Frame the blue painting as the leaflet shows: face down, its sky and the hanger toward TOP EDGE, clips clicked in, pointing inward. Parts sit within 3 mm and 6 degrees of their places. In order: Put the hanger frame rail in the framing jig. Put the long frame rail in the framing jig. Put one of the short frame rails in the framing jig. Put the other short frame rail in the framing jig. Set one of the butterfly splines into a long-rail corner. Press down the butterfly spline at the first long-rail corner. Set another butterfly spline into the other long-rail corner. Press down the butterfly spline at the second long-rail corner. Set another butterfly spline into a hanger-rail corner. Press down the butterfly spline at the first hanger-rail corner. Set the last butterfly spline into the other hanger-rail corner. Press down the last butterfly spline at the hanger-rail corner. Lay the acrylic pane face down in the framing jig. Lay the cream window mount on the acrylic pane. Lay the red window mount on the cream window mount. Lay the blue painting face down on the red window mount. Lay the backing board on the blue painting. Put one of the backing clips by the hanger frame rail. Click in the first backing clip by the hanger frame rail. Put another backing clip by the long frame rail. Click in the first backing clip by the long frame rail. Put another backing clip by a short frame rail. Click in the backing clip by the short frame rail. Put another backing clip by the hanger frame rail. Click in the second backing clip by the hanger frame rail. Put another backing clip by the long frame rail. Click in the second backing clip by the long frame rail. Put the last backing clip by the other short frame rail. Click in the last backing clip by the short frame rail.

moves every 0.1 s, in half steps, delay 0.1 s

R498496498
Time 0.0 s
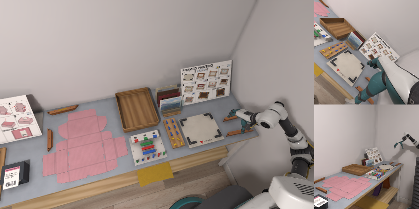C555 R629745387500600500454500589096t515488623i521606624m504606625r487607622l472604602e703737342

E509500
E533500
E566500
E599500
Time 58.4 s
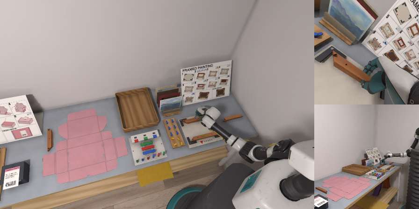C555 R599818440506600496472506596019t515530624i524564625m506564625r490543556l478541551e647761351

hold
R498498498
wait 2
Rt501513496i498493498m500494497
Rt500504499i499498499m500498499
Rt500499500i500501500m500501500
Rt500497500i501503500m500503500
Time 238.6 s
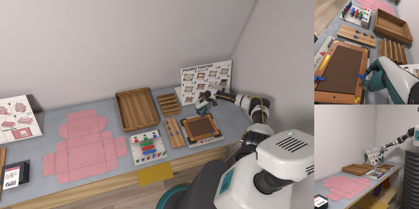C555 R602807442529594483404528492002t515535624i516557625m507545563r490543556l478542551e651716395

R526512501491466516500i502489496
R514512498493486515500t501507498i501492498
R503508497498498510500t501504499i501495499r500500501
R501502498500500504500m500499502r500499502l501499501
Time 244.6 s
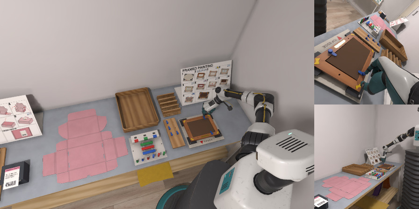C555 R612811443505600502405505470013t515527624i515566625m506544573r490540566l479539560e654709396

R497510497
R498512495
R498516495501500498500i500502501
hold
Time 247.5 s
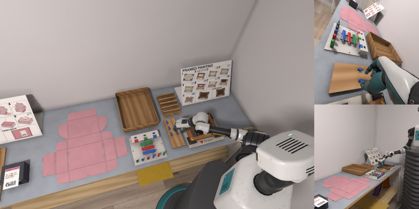C555 R557811406494600500403494523014t515527624i515567625m507544574r490540566l479539560e653748365

R498500499502502501500
hold
hold
hold
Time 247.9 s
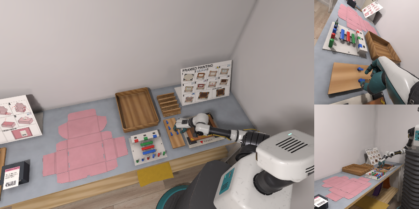C555 R557812407493600502404493525014t515527624i515567625m507544574r490540566l479539560e653749364

hold
hold
R498500499
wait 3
R499514502500498500500
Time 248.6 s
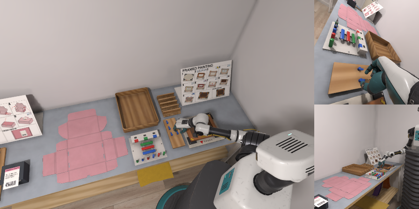C555 R557812407493600502404493525014t515527624i515567625m507544574r490540566l479539560e653749363

R501528503499496497500
R499528502499496497500
R498520499500498500500
R498512499
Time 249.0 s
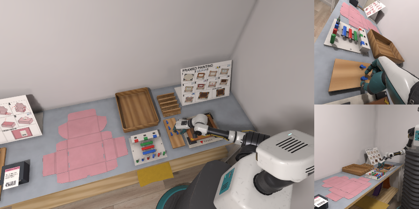C555 R557817407494600501403494523014t515527624i515567625m507544574r490540566l479539560e650751362

hold
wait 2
R499498497t500504500i500496500
R499498497502500501500
Ri500496500
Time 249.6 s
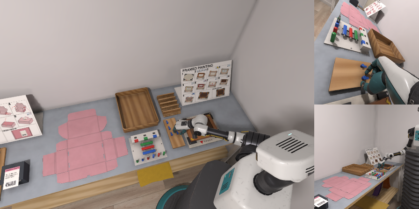C555 R557819407493600501403493523013t515527624i515566625m507544574r490540566l479539560e650752361

Rt500503500i501495500
Rt500503500
Rt500503500i501495500
Rt500503500i500495500
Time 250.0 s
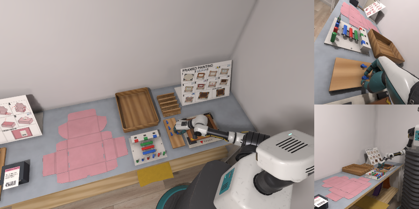C555 R557819407493600502403493523006t515532624i516560625m507544574r490540566l479539560e650752361

Rt500504500
R499494497t500502499i500498499
R499490497t500506498i501494497m500500498r500500498l500501498
R498482499t501510497i502490496m500500497r500500497l501500497
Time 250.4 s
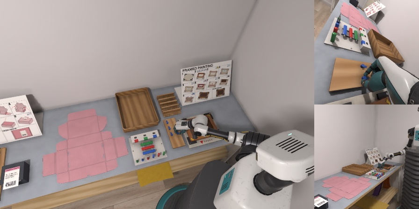C555 R557818407493600502403493523003t515533625i516558626m506544574r490540566l479539560e650752361

R500472500498504499500l501501497
R505454503497518497500t501511497m500500497r500500497l501501497
R514444504494536493500i501490497m500500497r500500497
R519460507491552491500m500500497l500500498
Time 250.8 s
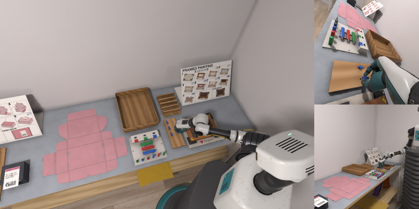C555 R558812407494600501404494529002t515534624i516557625m507544571r490540563l479540556e653749364

R522482510489562490500m500500497r500500497l500500498
R525494512489566490500
R525496512489566490500m500500497r500501497l500501498
R525498512490568489500
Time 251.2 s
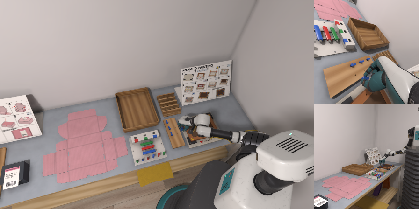C555 R563807409499600496421502562002t515534624i516557625m507544568r490540560l479540554e654749362

R525498512490568489500m500500497r500501498l500501498
R526498510490568489500
R525498512488568488500m500500497r500501498
R526500510488566488500
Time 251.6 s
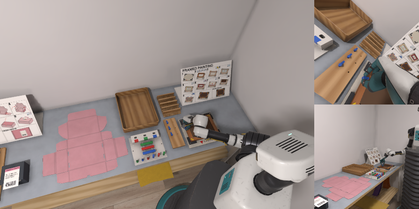C555 R570807412502599486468514594002t515534624i516557625m507544565r490541557l478541552e649754358

R525500512490564489500
R521506507491552491500
R514512504492536494500
R506514501495518496500
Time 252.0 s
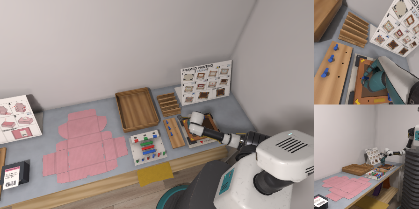C555 R575807414501598479510521597002t515534624i516557625m507544563r490542556l478541551e642756360

R500510500
R498506499
hold
hold
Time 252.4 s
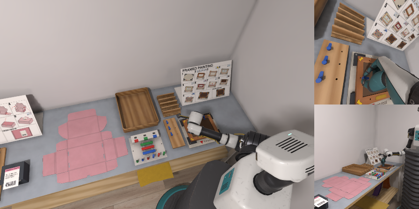C555 R577810415500597476522524595002t515534624i516557625m507544563r490542556l478541551e640757359

hold
hold
R496508498502502501500
R496518500
R497518501499502502500
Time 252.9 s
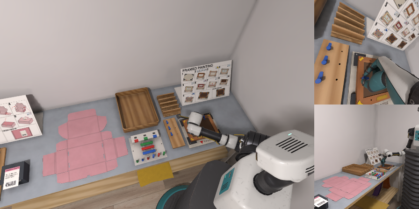C555 R576811415500597476522523595002t515534624i516557625m507544563r490542556l478541551e640758358

R499510502
R498504504
R500502504503500499500
R500502496519500498500
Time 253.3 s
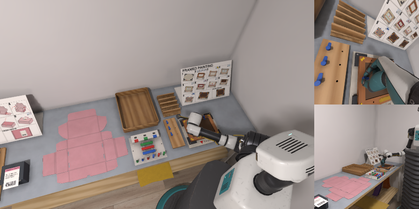C555 R576814415499597476523524594002t515534624i516557625m507544563r490542556l478541551e639758358

R499498488534500498500t501507498i501494498m500501500r499501500l500501500
R498498481540500499500t501508498i501493498
R498498481540500499500t501510497i501492497
R499500488525500498500i502490496
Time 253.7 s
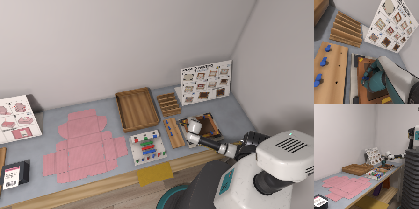C555 R576814414500600499523501597002t515534624i516557625m507545563r490543556l478542551e638762347

R498502495510500498500
R498504499t501508497i501492497
R498506499t501505499i500496499
Rt501504499i500497499m500499502r500500501l501499501
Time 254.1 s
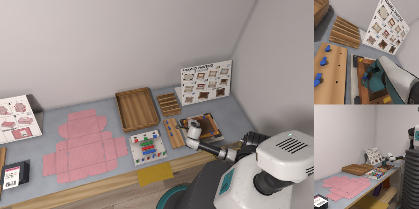C555 R576815414501600507523493597002t515534624i516557625m507545563r490543556l478542551e637764340

Rt501505499i501496499
Rt501506498i501494498
Rt501508498i501492498
Rt501506498i501494498m500500499
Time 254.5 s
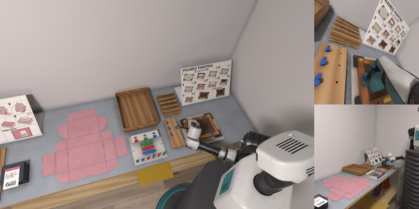C555 R576815413500600507523493597002t515534624i516558625m507544564r490543557l479541552e637764340

Rt500502500i500498500m500500499
R498500499t500499500i500501500m500501500
Rt500496500i500504500m500500501
R499496497t500495500i499505500
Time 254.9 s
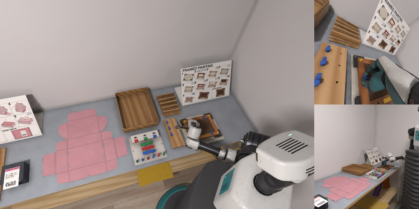C555 R576815413500600507523493597004t515533624i516558626m507545564r490543557l479541552e637764340

R499480497t500493501i499508500m500498503r500500502l500498502
R498464499t500496501i499506500m500498504r501497504l501498503
R498470499m500498505r500497504l500498506
Ri500501500m499501506r500499503
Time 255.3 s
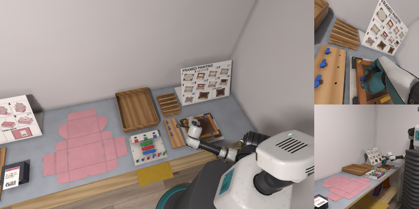C555 R576811413501600507523493597012t515527625i515566625m507543568r490541560l479539554e638764341

R498496499r500500502
Rm499501504r500500502l501500502
Rr500500502
Rr500500502
Rr500500502
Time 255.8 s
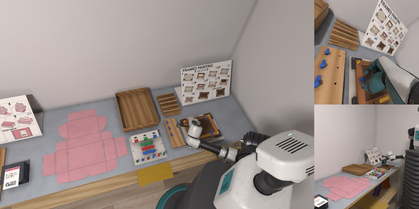C555 R576810413501600507523493597013t515527625i515567625m506543574r490540564l479539559e638764341

R499506497r500500502
R499514497498500499500
R497518497
R496516498
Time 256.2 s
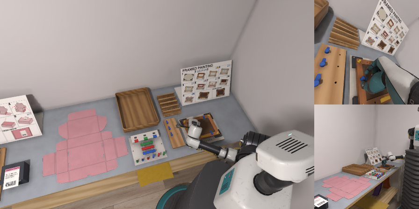C555 R576812413501600506523494597013t515527625i515567625m506543574r490540566l479539559e638764341

R498510499
hold
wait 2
R499498497501500498500t500506500i500495500
R501500498
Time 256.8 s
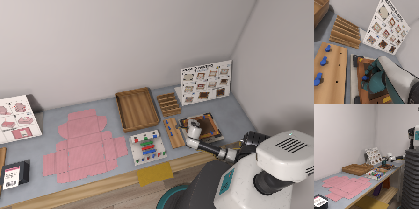C555 R576815413501600506523494597013t515527625i515567625m506543574r490540566l479539559e637764340

Rt500506500i500495500
R498498499t500506500i500494500
Rt500505500i500495500
Rt500506500i500494500
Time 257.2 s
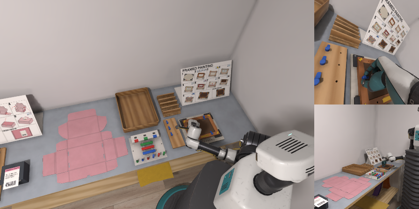C555 R576815413502600507523493597004t515534625i515561626m506543574r490540566l479539559e637764340

Rt501504499i501496499
Rt501508497i501492497m500500499r500500499l500501499
R498500499t502512495i502488495m500500497r500500497l500500497
R498502499t501513495l501500497
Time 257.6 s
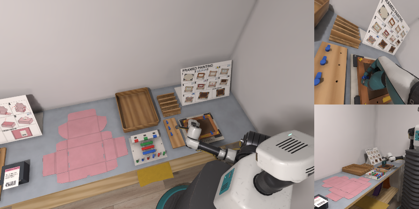C555 R576815413502600507523493597001t515535625i516559626m506543574r490540566l479539559e637764340

Rm500500497r500500497l501500497
R498500499m500500497r500500497l501501497
Rm500500497
R498500499501500498500m500500497r500500497l500500498
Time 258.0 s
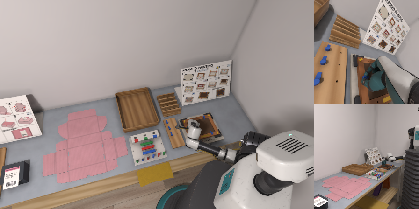C555 R576815413501600507523493597000t515536624i516558625m506544570r490540561l479540555e636764340

Rm500500497r500500497l500500498
hold
R500500500500502500500t502512496m500500497r500501498l500501498
R498500499500512500500
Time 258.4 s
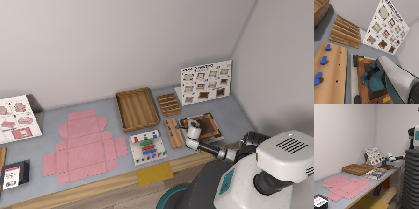C555 R576815413502600507523493597001t515536624i516558625m506544567r490540558l479540553e636764340

R498500499500520500500m500500497r500501498
R498500499500516500500
Rm500501498r499501499l500501499
hold
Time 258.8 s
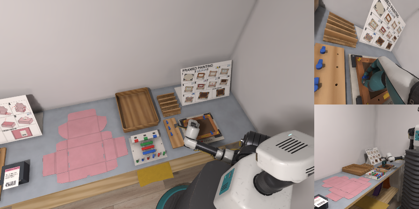C555 R576815413502600507533493594001t514536624i516558625m506544564r491541557l479541552e633765340

hold
Rt501506498i501494498
R498498499t499500500i500499500m500499500r501500500l500499500
Rt500498500i500502500
R498494499t500496500i499504500
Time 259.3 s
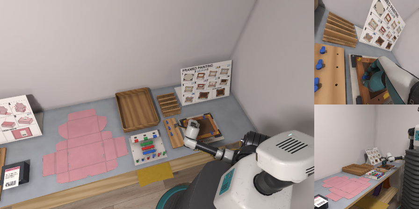C555 R576815413502600507533493594002t514535624i516559626m506545563r490542556l478541551e633765340

R498478499t500493500i499507500m500500502r500499502l500500501
R498464499t501493500i499507500m500497504r500497503l501499503
R498472499t501496500i500504500m500499507r499499506l501499506
R499488497m500500505
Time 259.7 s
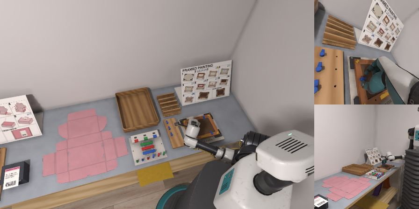C555 R576810413502600507533493594012t514528624i515566626m506542566r491540559l478540553e634765341

Rm500500503r500500503
Rm500500502r500500502l500499502
Rm500500502r500500502l500500502
Rm500500502r500500502l500500502
R497498497m500500502r500500502
R493498486489500504500m500500502
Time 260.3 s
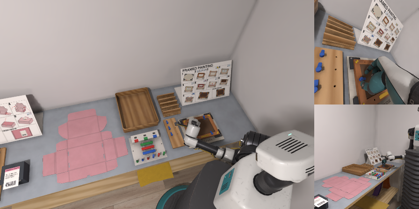C555 R576810413503600507533493594012t515527624i515567626m506542571r490540564l479539558e634765341

R488500473479500508500
R492504479481500507500
R497508492m500501501
R498510499
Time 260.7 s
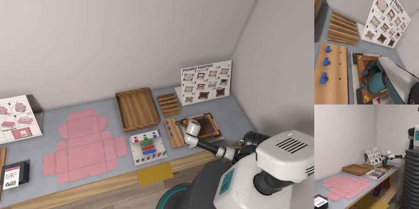C555 R575811409498600495533505594012t515527624i515567626m506542573r490540565l479539559e634764342

R498512499m500501501
R499516497
R499520497
hold
